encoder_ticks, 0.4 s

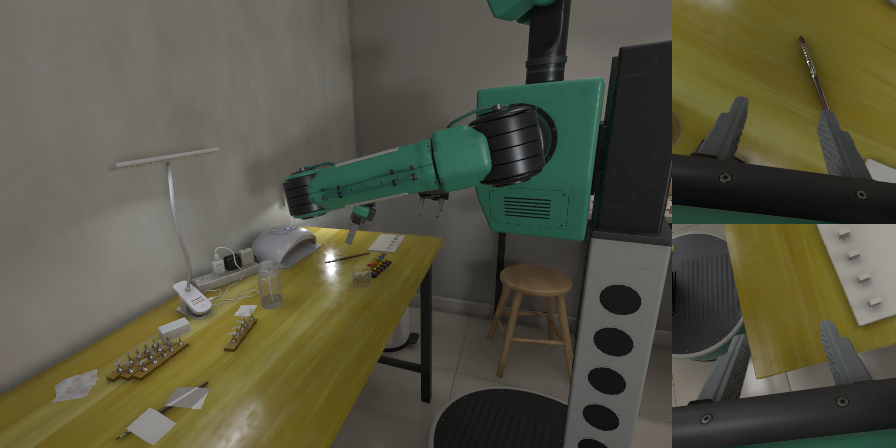R joints 47 81 -66 109 118 -62 -80, 452 -358 847, -4 64 -77, 100 6 0, 60. L joints 77 14 -93 99 55 -97 112, 575 -1 850, 36 21 -91, 45 -89 -2, 60. Torso joints 601. Base. Camera -62 921 1234, 57 -77 -29, -81 -58 -7
2577,2970,1302,3292,3394,1342,1133,60,2924,2202,990,3173,2669,948,3325,60,601,0,0,2048

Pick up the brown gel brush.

2577,2969,1302,3292,3394,1343,1133,60,2915,2102,986,3041,2636,873,3462,60,602,0,0,2048
